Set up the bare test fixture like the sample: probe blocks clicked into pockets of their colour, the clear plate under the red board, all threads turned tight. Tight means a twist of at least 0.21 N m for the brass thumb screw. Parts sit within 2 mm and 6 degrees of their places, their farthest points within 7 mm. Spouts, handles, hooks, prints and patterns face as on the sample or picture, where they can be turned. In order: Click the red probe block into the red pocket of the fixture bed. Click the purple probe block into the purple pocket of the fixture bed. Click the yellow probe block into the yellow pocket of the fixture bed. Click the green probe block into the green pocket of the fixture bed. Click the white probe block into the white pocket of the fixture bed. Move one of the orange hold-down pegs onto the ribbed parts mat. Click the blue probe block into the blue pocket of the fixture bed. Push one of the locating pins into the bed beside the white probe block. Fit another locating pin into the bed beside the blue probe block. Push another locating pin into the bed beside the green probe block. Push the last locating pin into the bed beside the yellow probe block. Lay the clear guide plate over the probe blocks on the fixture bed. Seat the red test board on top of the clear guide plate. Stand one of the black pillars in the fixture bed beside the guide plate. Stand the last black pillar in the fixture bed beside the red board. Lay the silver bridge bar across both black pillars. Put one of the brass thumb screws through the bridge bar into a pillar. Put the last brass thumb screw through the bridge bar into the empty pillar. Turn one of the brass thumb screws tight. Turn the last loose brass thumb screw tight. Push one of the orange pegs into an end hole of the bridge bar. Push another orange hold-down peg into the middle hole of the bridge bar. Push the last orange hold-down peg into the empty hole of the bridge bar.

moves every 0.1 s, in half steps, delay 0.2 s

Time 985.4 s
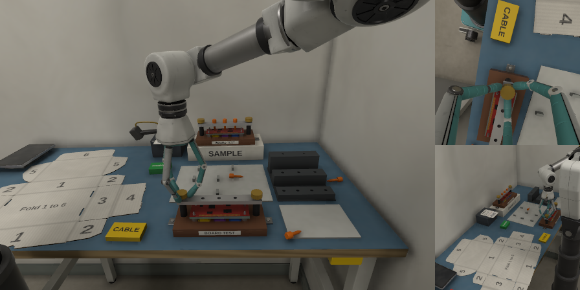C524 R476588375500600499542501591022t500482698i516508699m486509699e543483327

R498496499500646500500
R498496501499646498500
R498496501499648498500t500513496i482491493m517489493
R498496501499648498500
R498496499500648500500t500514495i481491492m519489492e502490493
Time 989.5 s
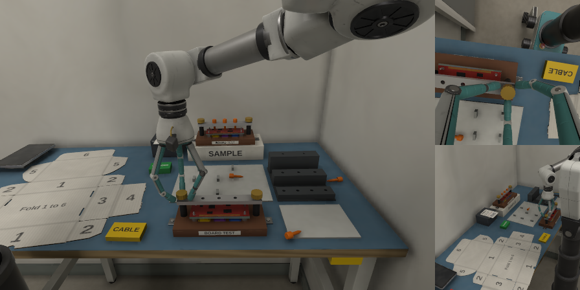C524 R476588375500600500408500539033t500478699i520511699m480512699e543487324

R497498497500420500500
R497498497500390500500
R498498499500368500500
R498498499500358500500e504484501
R498498499500354500500
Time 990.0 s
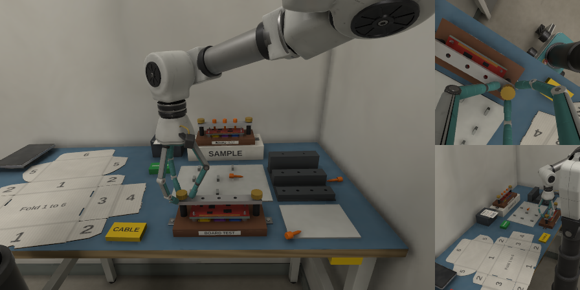C524 R476588375500600500400500492033t500477699i520511699m480512699e543487324

R498498499500354500500
R498498499500354500500t500499500
R497498497501354502500
R497498497501352502500
R498498499501352502500
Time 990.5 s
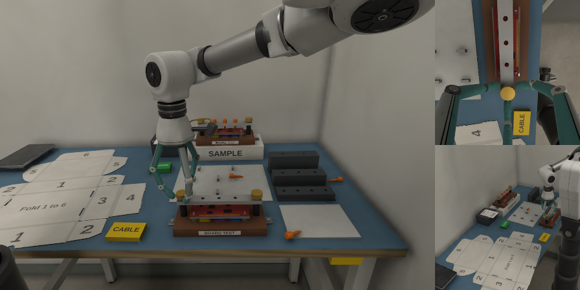C524 R476588375500600500454500411033t500477699i520511699m480512699e543485325

R498498499502352499500
R498498499502352499500
R498498499500352500500
R498498499500352500500
R498498499500354500500
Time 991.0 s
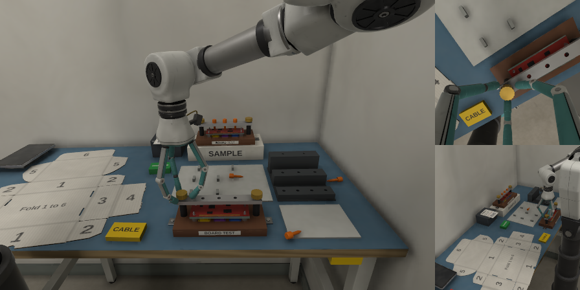C524 R476588375500600500554500416034t500476699i520511699m480512699e543485325

R498498499501354502500e504482499
R497498497501352502500
R498498499501352502500
R498498499500352500500
R498498499500354500500
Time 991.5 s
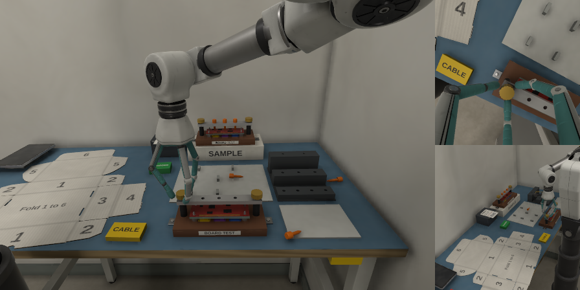C524 R476588375500600500600500503034t500476699i520511699m480512699e543483326

R498498499500354500500
R497498497500352500500
R497498497500352500500
R496496499500352500500
R498496499500352500500
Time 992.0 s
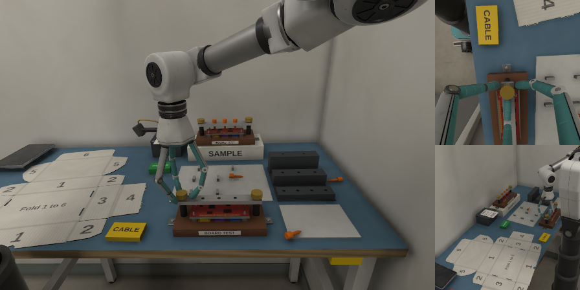C524 R476588375500600500548500588034t500476699i520511699m480512699e543483327

R498498499500360500500
R497498497500398500500
hold
hold
Rt500502500i498499500m502498500
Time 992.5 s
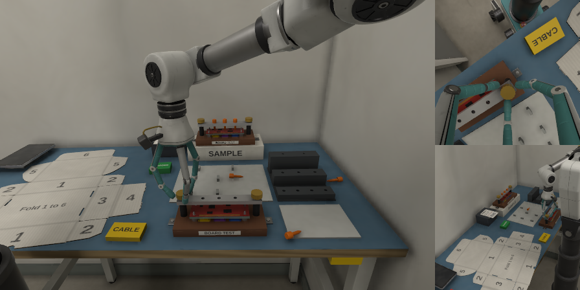C524 R476588375500600500454500589034t500476699i520511699m480512699e543483328

Rt500505500i496498500m504497500
hold
Rt500501500i500500501m501500500
Rt500503499i494497498m506497498
Rt500510497i487492495m514492495
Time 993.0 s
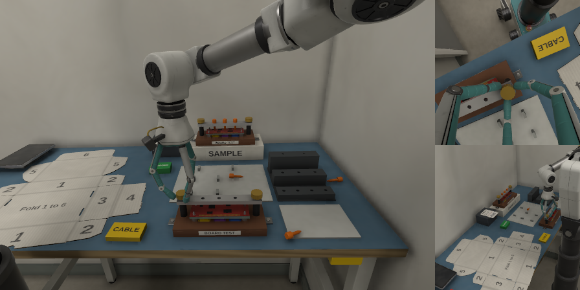C524 R476588375500600500446500584026t500481699i517510699m483509700e543483328

R498498499500508500500t500512496i485491494m515491494
R498498499500546500500
R498498499500590500500i485492495m515492495
R498498499500624500500m514491495e503490495
R498498499500640500500t500511497i484493495
R498496499500644500500i483493495m514490495
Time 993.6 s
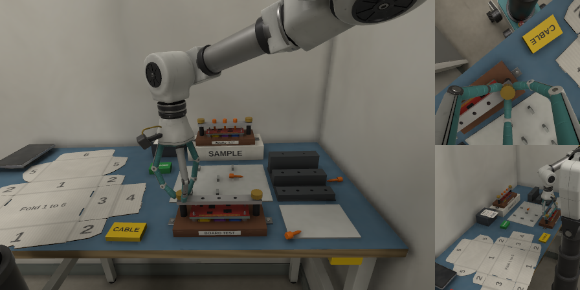C524 R476588375500600500473500596022t500483698i517508699m486509699e543483327

R498496499500646500500i483493494m515490494
R498498499500648500500t500512496i482493494
R498498499499648498500m516490494
R498498499499648498500t500513496i482492494
R498496499499648498500i481492493
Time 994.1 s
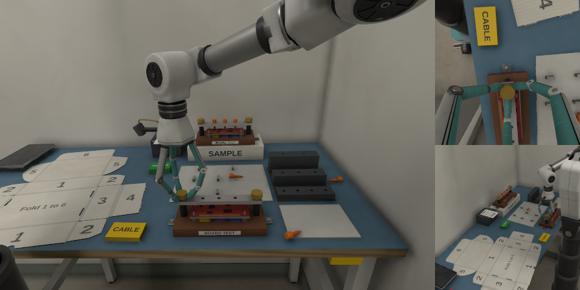C524 R476588375499600500568501574022t500482698i516508699m486508699e543483327

R498496499499648498500t500514496i481491493m518489493
R498496499499648498500t500514495i480491492
R498498499500648500500t500515495m519488492
R498498499502648499500
R499496498501648498500
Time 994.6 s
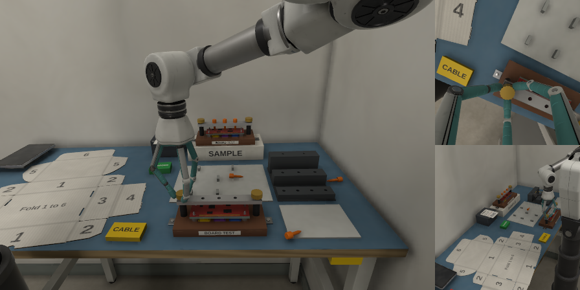C524 R476588375500600499598500479022t500483698i516508699m485508699e543484326

R499496498499646498500
R498496501499646498500e503496495
R499496498500648500500
R499496498500648500500
R499496498500648500500
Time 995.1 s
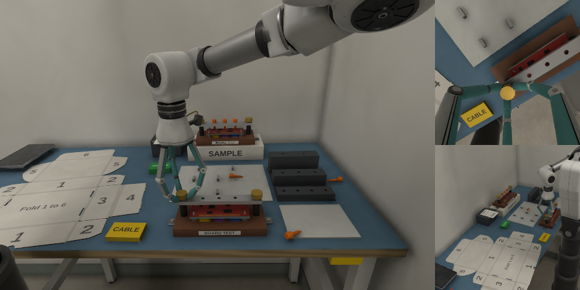C524 R476588375500600500532500405022t500483698i515509699m485508699e543485325

R499496498499648498500
R498496499499648498500
R498496499499648498500
R498496499500648500500
R498496499500648500500e501494496
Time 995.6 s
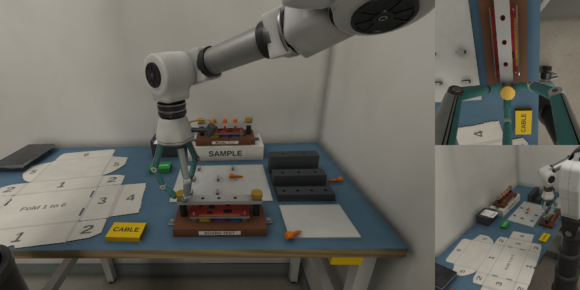C524 R476588375500600500434500425022t500483698i515509699m485508699e543486325

R498496499500648500500
R498496499499646498500
R498496499500640500500
R497496497500602500500
hold
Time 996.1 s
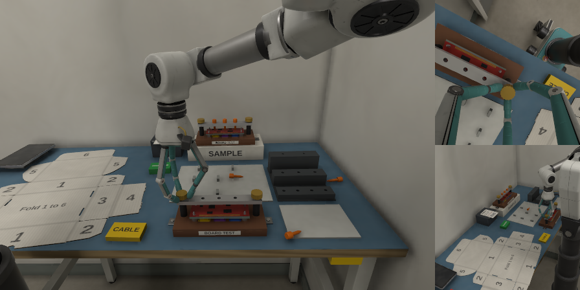C524 R476588375500600500402500518022t500483698i516509699m485509699e543486324

hold
R498496499
hold
hold
Rt500507498i489495497m510494496
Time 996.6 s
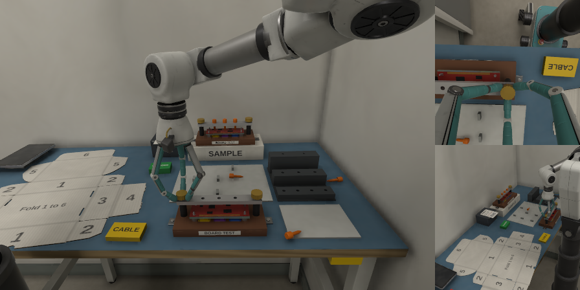C524 R476588375500600500414500550022t500483698i516509699m485509699e543487324

Rt500499500i499500500m500500501
Ri501500500m499500500
Rt500499500i501501500m499501500
Rt500498500i501501500m498501500
Ri501501500m498501500
hold
Rt500499500m498501500
R498498499500492500500t500498501i501501500m498501500
R498498499500478500500
R498498499500464500500t500498501i501501500
R497498497500456500500t500499500
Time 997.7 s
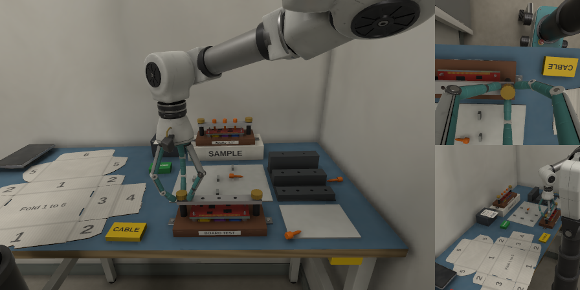C524 R476588375500600500413500549030t500479699i519511699m481511700e543487324

R497498497500452500500i501500500
R497498497500452500500
R498498499500434500500
R498498499500406500500
R498498499500378500500
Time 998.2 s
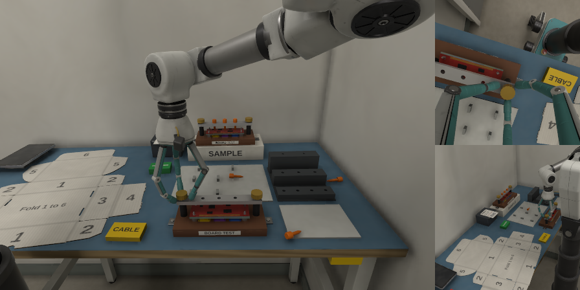C524 R476588375500600500403500523033t500477699i520512699m480512700e543487324

R498498499500362500500
R498498499502356499500
R498498499502354499500e503482503
R498498499500352500500
R498496499500352500500
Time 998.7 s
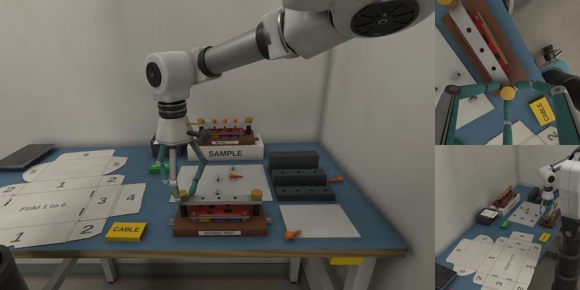C524 R476588375500600500416500445033t500477699i520511699m480512700e543486324

R498498499500352500500
R497498497501352502500
R497498497501352502500
R498498499500354500500
R498498499502354499500
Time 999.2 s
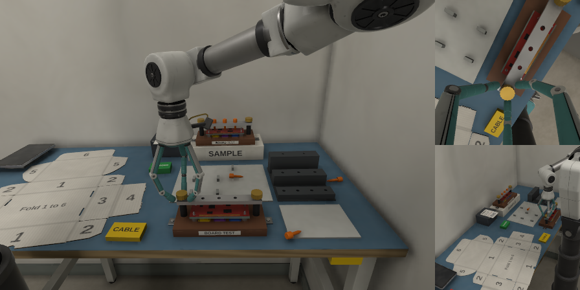C524 R476588375500600500505500400033t500477699i520511699m480512700e543485326

R498498499500352500500
R498498499501352502500
R498496499501352502500
R498498499501354502500
R497498497500354500500
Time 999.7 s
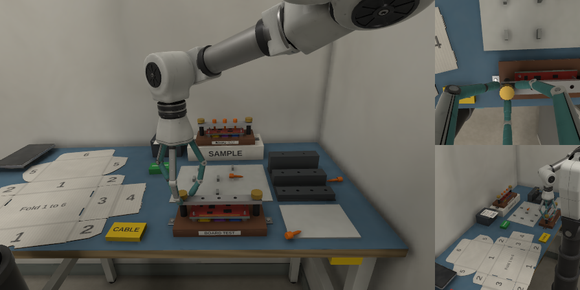C524 R476588375500600500588500453033t500477699i520511699m480512700e543484326

R497498497500352500500
R498498499500352500500
R498498499500352500500e504486501
R498498499501352502500
R498498499501352502500
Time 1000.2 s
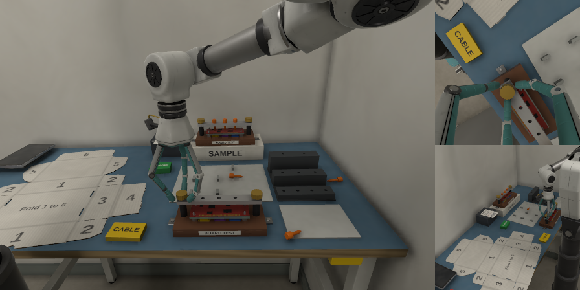C524 R476588375500600500585500552033t500477699i520511699m480512700e543484326

R498496499500354500500
R497498497500354500500
R497498497500352500500
R498498499500376500500
R498498499500422500500
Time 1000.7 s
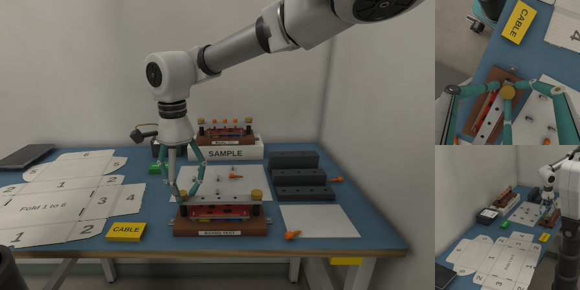C524 R476588375500600500498500600034t500477699i520511699m480512700e543482328

hold
R498498499500488500500
Rt500505500i496498500m504497500
hold
Rt500505500i496498500m504498500
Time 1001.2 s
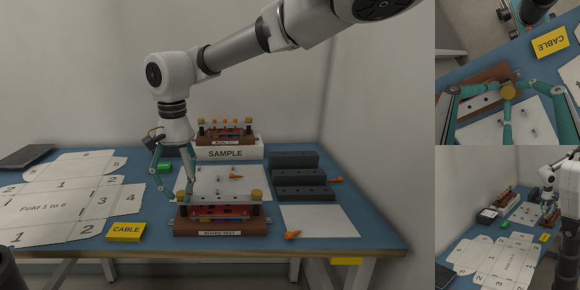C524 R476588375500600500446500584033t500477699i520511699m480512700e543482328

Rt500503499i495497498m505497498
Rt500508497i488493496m511494496
Rt500508497
R497498497500524500500t500510497i486492495m512493496
R497496497500568500500m512493495
R497496497500610500500
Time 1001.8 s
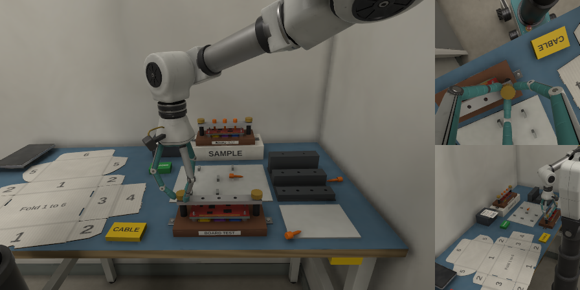C524 R476588375500600500446500584023t500482699i516509699m485508699e543482328

R498496499500634500500
R496496499499644498500
R496496499499646498500
R496496499499648498500e503494495
R498496499502648499500
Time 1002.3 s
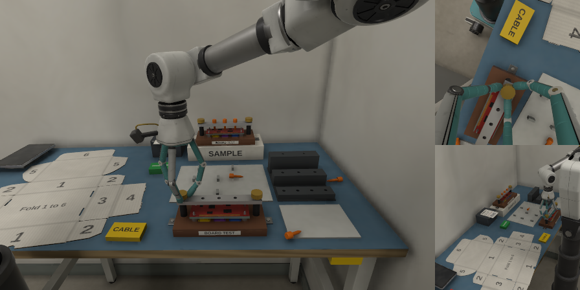C524 R476588375500600499522501597022t500482699i517509699m486509699e543483327

R498496499502648499500
R498496499500648500500t500511497i485493495m513492496
R498496501499648498500t500512496i483492494m515491495
R498496501499648498500t500510496i485493494m513492495
R498496501499646498500t500510497i485493495
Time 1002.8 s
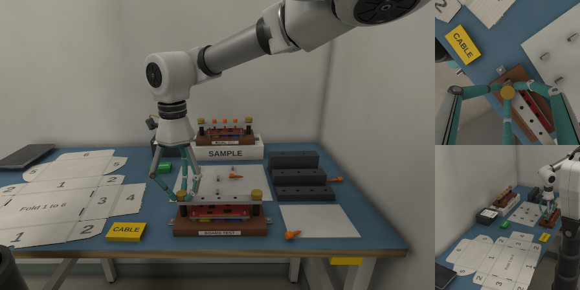C524 R476588375499600500595501530022t500482699i516509699m486508699e543483326

R498496501500646500500t500512496i484492494m515491494
R498496499500648500500t500514496i482491493m518490493
R498496499499648498500t500515495i481490492m519489492
R498496499499648498500
R500496500499648498500e502494493
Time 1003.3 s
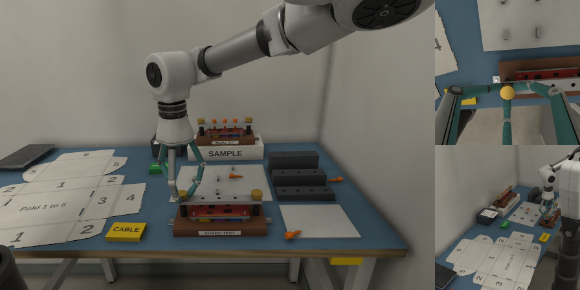C524 R476588375499600500575500433022t500482698i515509699m485508699e543484326

R499496498499648498500t500513496i483491493m517490493
R499496498499648498500t500514495i481489492m519489492
R499496498499648498500
R499496498499648498500
R499496498499648498500t500514496
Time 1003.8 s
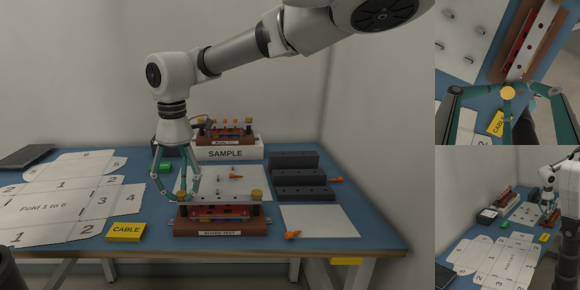C524 R476588375500600500480500402022t500483698i515509699m485508699e543485325

R499496498499646498500
R499496496499646498500
R499496496499648498500e504492493
R497496497499648498500
R497496497500648500500
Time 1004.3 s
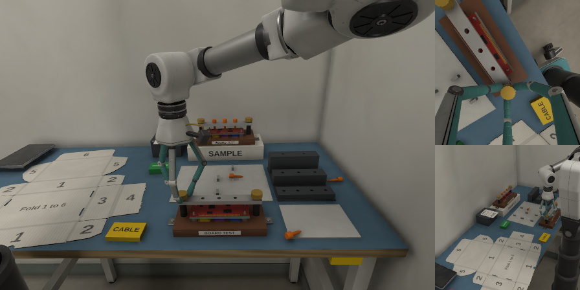C524 R476588375500600500406500467022t500483698i516509699m485508699e543487324

R497496497500622500500
R497496497500578500500t500508497i487493495m512492495
hold
hold
R497496497500504500500t500509498
